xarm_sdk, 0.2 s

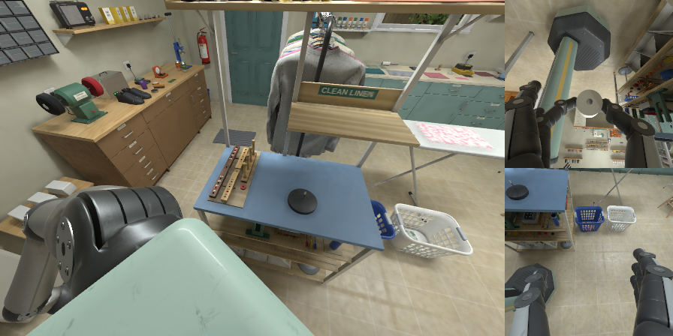R 306 -574 1180, 63 27 -73, 49 -86 11, 126, tips 0 -75 145, 23 74 147, 0 74 147, -23 74 147. L -141 399 793, 34 -56 -75, 85 53 -1, 30, tips 0 25 145, 23 -78 145, 0 -22 146, -23 -78 145. Base. Head 42 46. Camera 109 54 1613, 52 47 -72, 67 -74 0
right.set_servo_cartesian([306.2, -573.7, 1179.8, 171.5, -42.2, 35.5])
right.set_gripper_position(850)
right.move_thumb(0.0, -75.3, 145.1)
right.move_index(23.0, 73.6, 146.7)
right.move_middle(0.0, 73.6, 146.7)
right.move_ring(-23.0, 73.6, 146.7)
left.set_servo_cartesian([-141.4, 398.6, 793.4, -179.5, 41.0, 122.1])
left.set_gripper_position(201)
left.move_thumb(0.0, 25.1, 144.7)
left.move_index(23.0, -77.9, 145.4)
left.move_middle(0.0, -22.4, 146.4)
left.move_ring(-23.0, -77.9, 145.4)
base.move(0.0, 0.0, 0.0)
head.move(42.0, 45.8)

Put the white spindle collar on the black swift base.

right.set_servo_cartesian([306.0, -573.2, 1181.7, 171.5, -42.2, 35.5])
left.set_servo_cartesian([-141.2, 398.0, 795.5, -179.5, 41.0, 122.1])
left.set_gripper_position(96)
left.move_thumb(0.0, 15.0, 141.7)
left.move_index(23.0, -77.6, 145.5)
left.move_middle(0.0, -6.2, 141.2)
left.move_ring(-23.0, -77.6, 145.5)
